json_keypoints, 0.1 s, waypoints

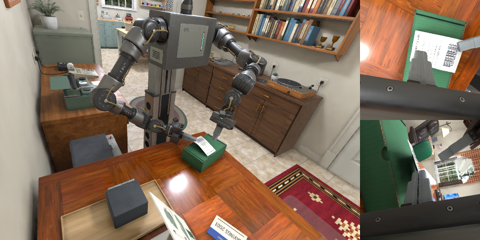R 415 -180 108, 84 54 -11, 13 1 99, 0. L 502 -133 156, 4 -36 -93, -100 -7 -1, 0. Base. Camera 874 -783 668, -59 62 -52, 66 74 13
{"right": {"points": [314.5, -244.5, 121.3, 413.5, -180.2, 97.7, 416.2, -180.1, 117.5]}, "left": {"points": [497.5, -90.3, 267.7, 491.7, -134.2, 155.7, 511.7, -132.7, 155.9]}, "base": [0.0, 0.0, 0.000]}

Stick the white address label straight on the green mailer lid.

{"right": {"points": [314.3, -243.8, 107.5, 413.3, -179.5, 83.6, 415.9, -179.4, 103.4]}, "left": {"points": [499.0, -97.4, 245.2, 492.8, -139.8, 132.7, 512.7, -138.1, 132.7]}, "base": [0.0, 0.0, 0.001]}
